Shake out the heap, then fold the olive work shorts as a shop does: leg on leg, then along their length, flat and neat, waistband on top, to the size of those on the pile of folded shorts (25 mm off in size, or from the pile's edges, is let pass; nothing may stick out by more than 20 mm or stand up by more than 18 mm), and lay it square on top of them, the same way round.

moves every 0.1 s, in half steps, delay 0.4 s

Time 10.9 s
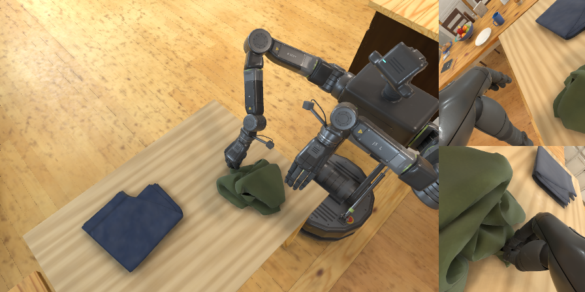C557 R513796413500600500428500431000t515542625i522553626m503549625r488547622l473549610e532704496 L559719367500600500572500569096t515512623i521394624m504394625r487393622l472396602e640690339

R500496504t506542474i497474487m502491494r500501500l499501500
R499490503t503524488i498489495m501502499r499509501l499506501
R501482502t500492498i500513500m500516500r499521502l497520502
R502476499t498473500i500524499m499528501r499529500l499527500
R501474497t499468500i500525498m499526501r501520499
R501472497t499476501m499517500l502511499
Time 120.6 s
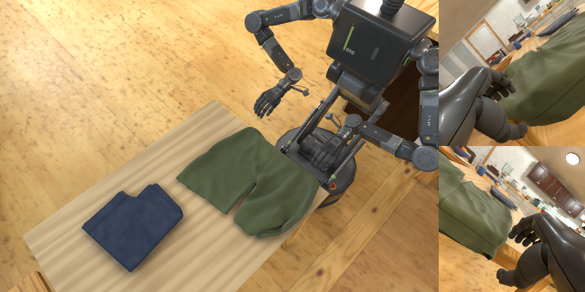C557 R548792478458582460441442444055t515512624i521582625m504582625r488583621l472584609e540732568 L598793415458582460559557557055t515489624i521419625m504418625r487418621l472416609e683743392

B498500500
hold
hold
B499500500
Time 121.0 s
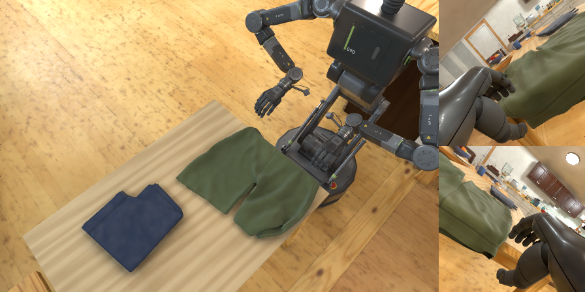C557 R549792479458582460441442444055t515512624i521582625m504582625r488583621l472584609e541732569 L598793416458582460559557557055t515489624i521419625m504418625r487418621l472416609e683743392

hold
B495500500
B487500500
B481500501
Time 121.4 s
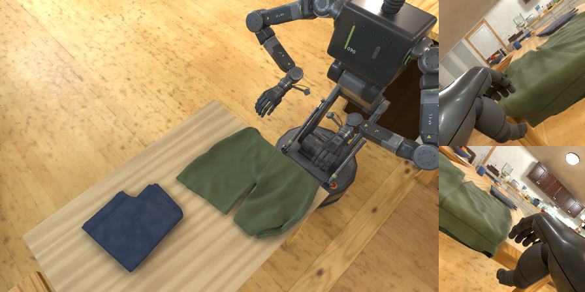C557 R549792480458582460441442444055t515512624i521582625m504582625r488583621l472584609e541732569 L599793416458582460559557557055t515489624i521419625m504418625r487418621l472416609e684743393

R506496503 B484500501
L504498502
hold
hold
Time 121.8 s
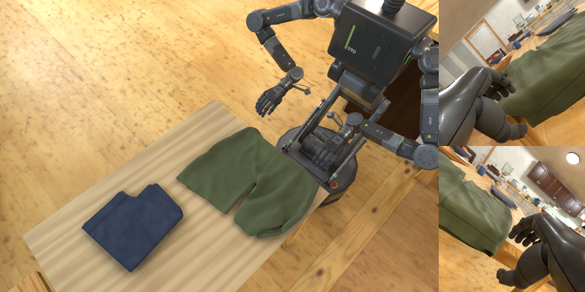C557 R551792481459582461441443443055t515512624i521582625m504582625r488583621l472584609e544732572 L601793418459582461559557557055t515489624i521419625m504418625r487418621l472416609e687743396

hold
hold
hold
hold
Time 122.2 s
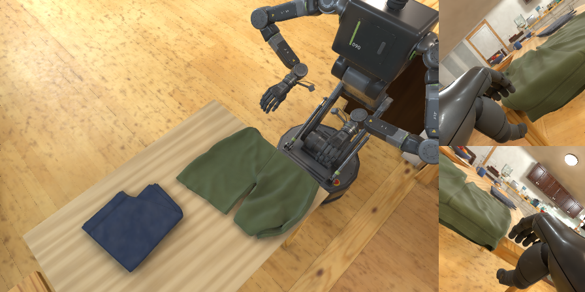C557 R554792484458582460441442443055t515512624i521582625m504582625r488583621l472584609e546732573 L604793420458582460559557557055t515489624i521419625m504418625r487418621l472416609e689743397

hold
hold
R496480498503500498500 L501480495503500498500
R493458495504500495500 L506456490504500495500
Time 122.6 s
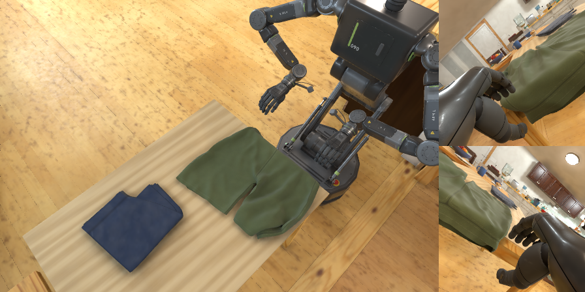C557 R554792484458582460441442443055t515512624i521582625m504582625r488583621l472584609e545732573 L604793420458582460559557557055t515489624i521419625m504418625r487418621l472416609e689743397

R484436493507500492500 L506434483508500493500
R481424490508500491500 L509426479508500491500e513454467
R479420487510500490500 L506420474508502491500e512446465
R478424482510500490500 L506422471508502491500e514446469
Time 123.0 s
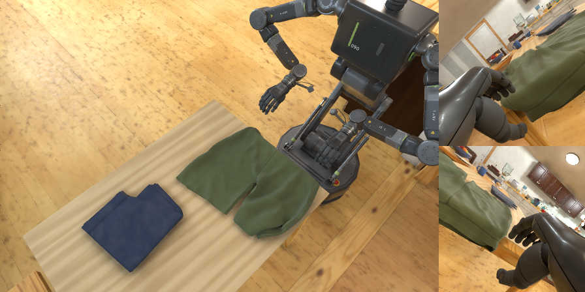C557 R553788484460583462440444442055t515512624i521582625m504582625r488583621l472584609e545730574 L604789419460583462560556558055t515489624i521419625m504418625r487418621l472416609e690741396

R476426479512502489500 L505426468510500490500e516446472
R477428476512500489500 L502430467510500490500e515446473
R472430472512500489500 L499430462508500491500e514442476
R469434469511500487500 L496432456508500491500
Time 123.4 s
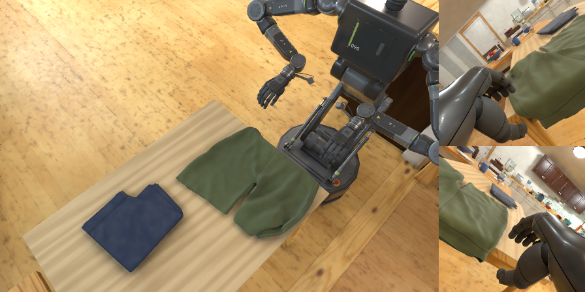C557 R550775482465587467437452440055t515512624i521582625m504582625r487583621l472584609e541721576 L606776416464587466563549560055t515489624i521419625m504418625r487418621l472416609e693731389

R466434469511500487500 L492434454510500490500
R464434465512500489500 L489434449510500490500
R462436462514500488500 L487436445510500490500
R460438458513500486500e476466458 L485438442508500491500
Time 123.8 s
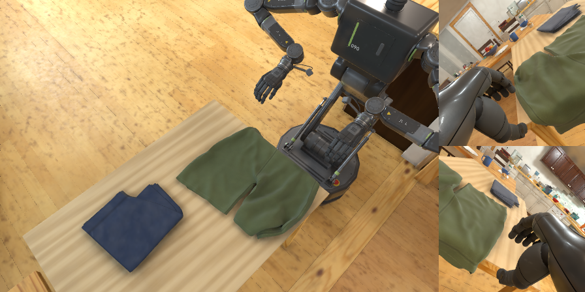C557 R545761477472592474433462436055t515512624i521582625m504582625r487583621l472584609e536713574 L606761409471591472566541563055t515489624i521419625m504418625r487418621l472416609e696719384

R455440457511500487500e479468459 L480440437508500491500
R454442455512500489500e480474454 L478442437508500491500
R450444453512500489500e482474448 L477442431510498490500
R449448451511500487500 L478446432509500492500
